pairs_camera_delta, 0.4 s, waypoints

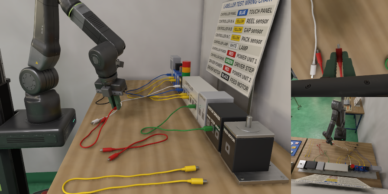R -118 36 945, 14 80 59, 93 10 -36, 11. Base. Camera 1242, -1 -95 -30

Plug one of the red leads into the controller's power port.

position x=+67 y=-54 z=-1 rotation rx=+0.0 ry=+22.0 rz=+7.5 grip=-11
